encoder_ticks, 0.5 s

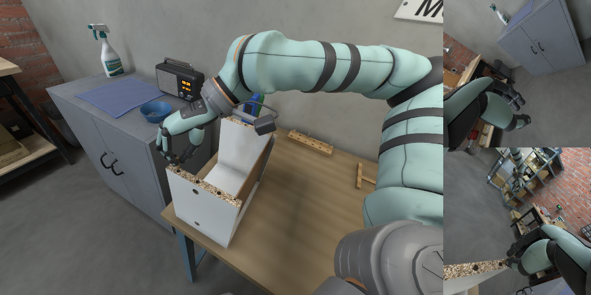R joints 106 87 -71 132 136 -52 5, 367 -97 239, 4 17 -98, 25 95 17, 1, tips 14 32 104, 20 45 105, 6 47 105. L joints 29 121 -56 70 -31 66 89, 372 657 148, -1 1 -100, -95 32 1, 16, tips 12 -25 105, 20 -54 105, 5 -54 105. Torso joints 222. Base. Head -30 35. Camera 148 -43 472, 61 -41 -67, -49 -87 8
3248,3035,1237,3546,3593,1459,2104,1,14,32,104,20,45,105,6,47,105,2377,3423,1414,2850,1695,2803,3066,16,12,-25,105,20,-54,105,5,-54,105,222,0,0,2048,1708,2447

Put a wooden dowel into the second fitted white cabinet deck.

3244,3035,1235,3550,3583,1464,2105,0,14,35,103,20,43,104,5,46,104,2377,3423,1414,2850,1695,2803,3066,16,13,-25,105,20,-54,105,5,-54,105,222,0,0,2048,1709,2447
